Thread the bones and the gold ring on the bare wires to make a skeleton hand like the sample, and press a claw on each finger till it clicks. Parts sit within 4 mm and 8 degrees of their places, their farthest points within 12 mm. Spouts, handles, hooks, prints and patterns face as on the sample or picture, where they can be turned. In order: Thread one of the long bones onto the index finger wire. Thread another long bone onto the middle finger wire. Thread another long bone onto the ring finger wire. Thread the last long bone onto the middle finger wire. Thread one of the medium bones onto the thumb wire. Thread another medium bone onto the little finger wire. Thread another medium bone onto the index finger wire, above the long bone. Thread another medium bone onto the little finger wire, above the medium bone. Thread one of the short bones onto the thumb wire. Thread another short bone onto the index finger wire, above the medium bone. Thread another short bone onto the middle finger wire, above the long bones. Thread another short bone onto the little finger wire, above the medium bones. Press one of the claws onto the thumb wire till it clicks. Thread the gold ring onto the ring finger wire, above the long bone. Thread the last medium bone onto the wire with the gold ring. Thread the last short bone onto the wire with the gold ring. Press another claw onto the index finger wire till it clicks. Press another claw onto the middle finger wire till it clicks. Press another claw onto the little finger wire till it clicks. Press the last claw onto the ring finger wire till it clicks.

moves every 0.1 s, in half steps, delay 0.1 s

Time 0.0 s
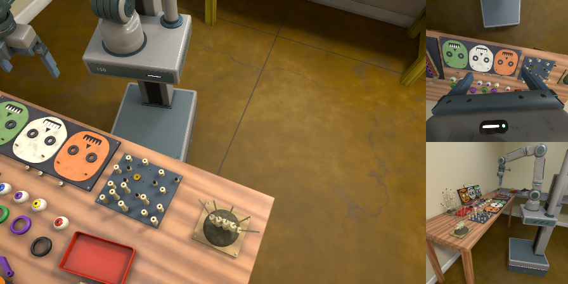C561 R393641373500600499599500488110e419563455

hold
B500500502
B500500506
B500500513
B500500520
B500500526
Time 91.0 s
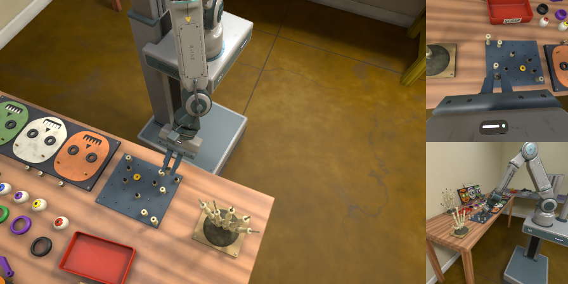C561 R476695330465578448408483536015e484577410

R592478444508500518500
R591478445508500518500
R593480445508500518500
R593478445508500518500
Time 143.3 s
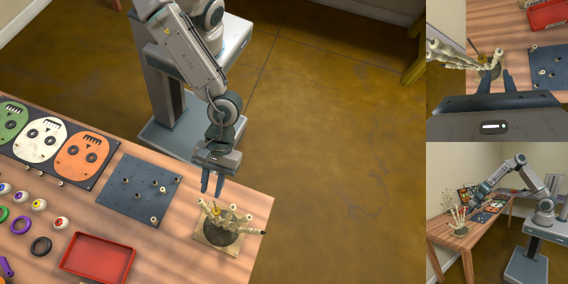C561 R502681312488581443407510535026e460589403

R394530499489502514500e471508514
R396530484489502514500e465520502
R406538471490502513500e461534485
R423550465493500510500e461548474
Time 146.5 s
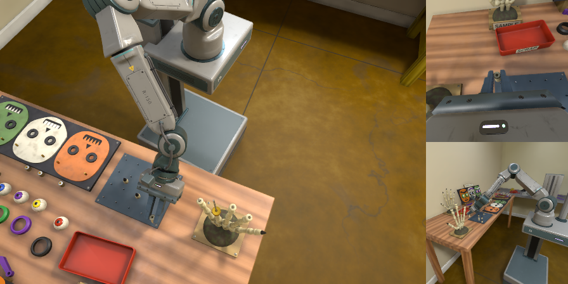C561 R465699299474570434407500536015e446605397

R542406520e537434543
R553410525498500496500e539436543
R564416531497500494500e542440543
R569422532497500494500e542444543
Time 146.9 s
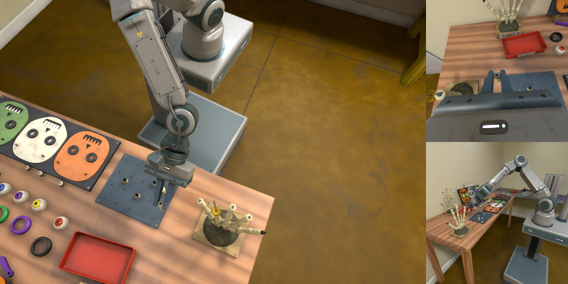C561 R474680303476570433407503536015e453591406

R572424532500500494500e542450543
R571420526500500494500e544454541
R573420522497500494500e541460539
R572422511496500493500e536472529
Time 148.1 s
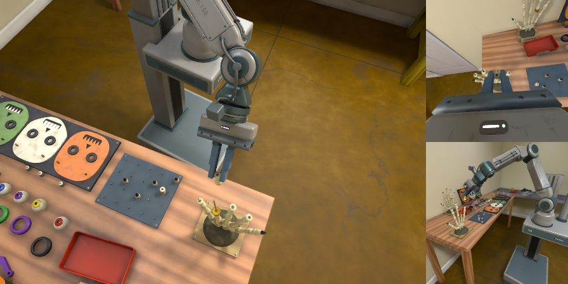C561 R507645308483570430408514536015e470576418

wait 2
R495500490
R491502480
R486504465499502499500
R485506461
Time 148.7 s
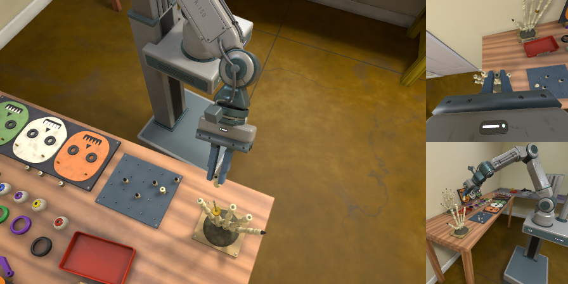C561 R506645307483569430408514536015e469577416

R489514471499502499500
R498522484
R503522494
R503522497e494510489
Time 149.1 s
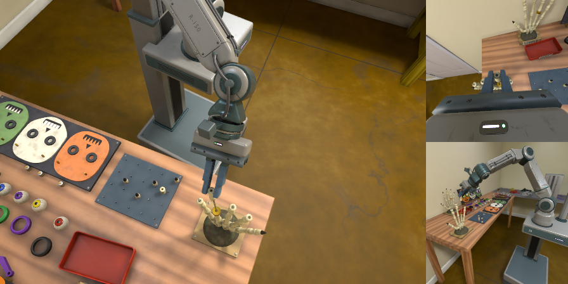C561 R504648300483569430408515537015e468580411

R503528500e494512486
R504540498
R508554497
R508566497
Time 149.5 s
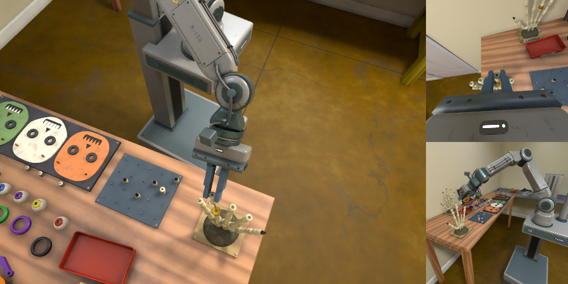C561 R505654299483569430408516537015e467583408

R507560498
R507548498e496520475
R506532500e494516480
R503520500
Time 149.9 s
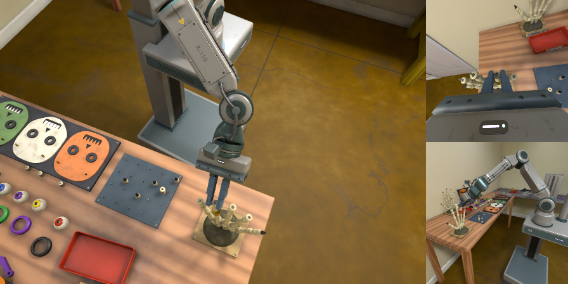C561 R506667299483569430408515537015e468587402

R503510500
hold
R500500500
hold
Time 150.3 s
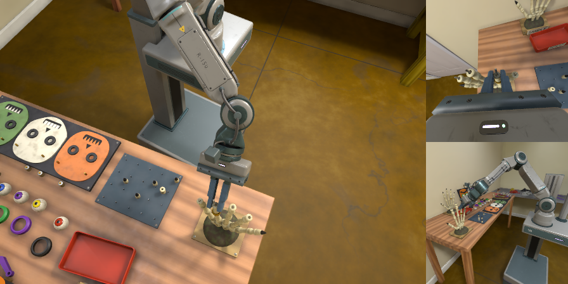C561 R507669298483569430408515537015e468588400

hold
hold
R500500500500500500510
R500500500500500500506
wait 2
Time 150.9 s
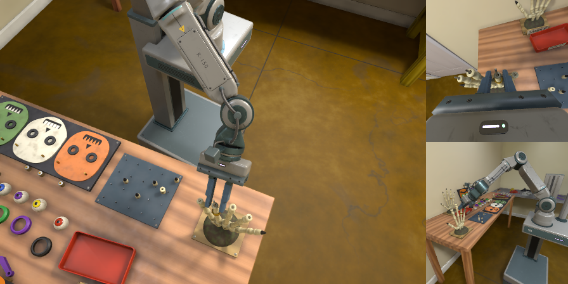C561 R507669299483569430408516537022e467588400

R502498507
R506498517
R511502538
R513508562501502501500
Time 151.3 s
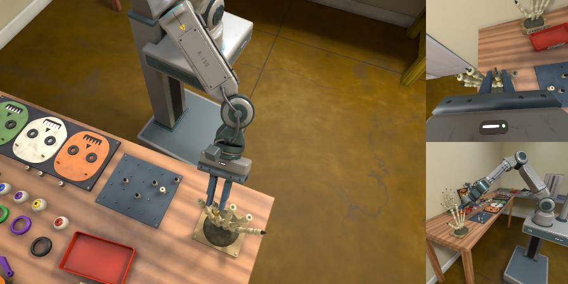C561 R507669300483569430408516537021e468587401

R493524571503504503506e502478530
R458542562503506506500e486492520
R428560550504508507500e476502511
R419564545506510508500e473508502
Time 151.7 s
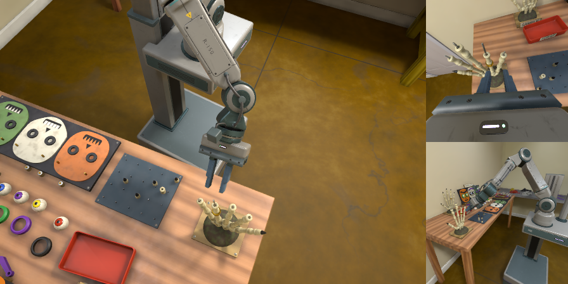C561 R505674313480569431409513539027e468583407

R419564542506510508500e472514498
R418564540506510508500e469518495
R418564540506510508500e469520492
R422564539506510508500e466524490
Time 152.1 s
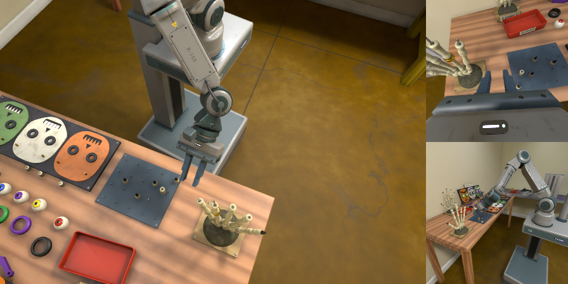C561 R487688321471570435412506546027e462586407

R433560530504508507500e467530485
R449558515503506506500e468536478
R469548504
R486534498
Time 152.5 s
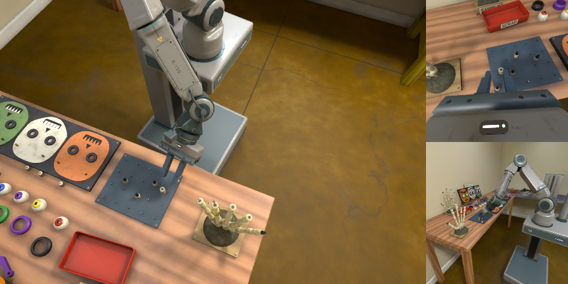C561 R473700327464571439414500551027e455592404

R494518497
hold
hold
hold
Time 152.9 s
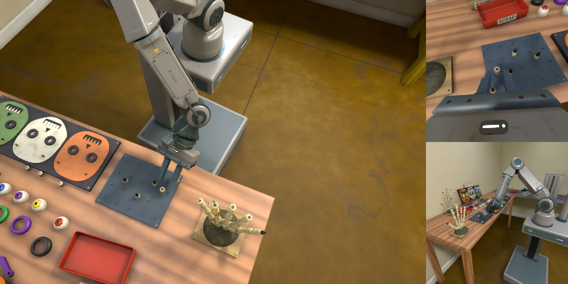C561 R471705327463571439414500552027e453596401

R500500500
R499500499
R497506494
R494512489500502500500
R490520482
R488522481
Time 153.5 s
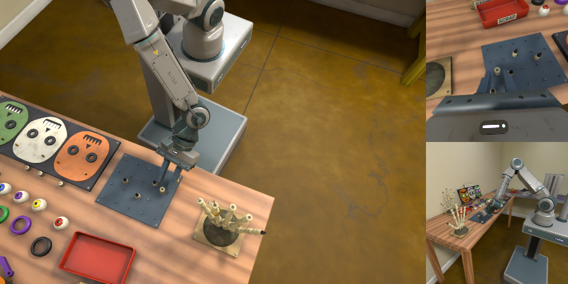C561 R470706326463571440415500552027e453597400

R490518485
R494512489
R497506494
R499502499
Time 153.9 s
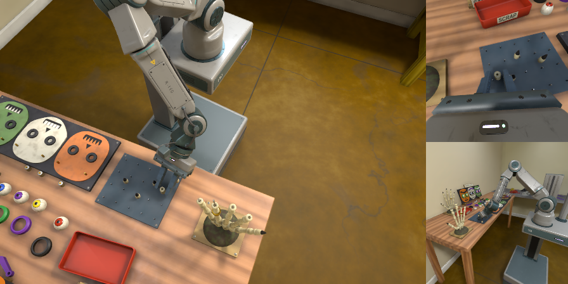C561 R468710322463571440415500552027e451601397

hold
R500500500500500500473
hold
R500500500
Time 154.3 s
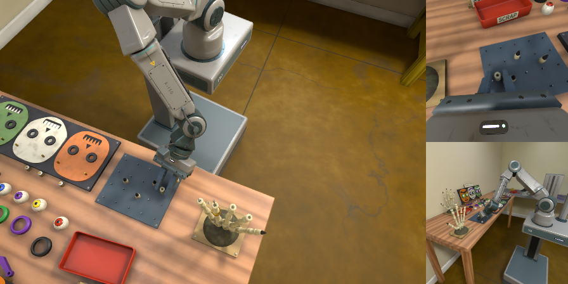C561 R468711322463571440415500552015e451601397

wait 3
R500488500
R500474500e502482516
R506448497499500499500e509464528
R514430494499498499500e521450536
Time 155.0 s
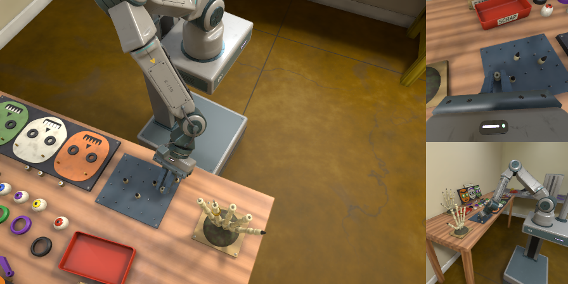C561 R468708322463571440415500552015e452599398

R535418486497496497500e535444539
R550416479498494496500e539448534
R560416474497492494500e540454533
R563416474497490494500e538458530
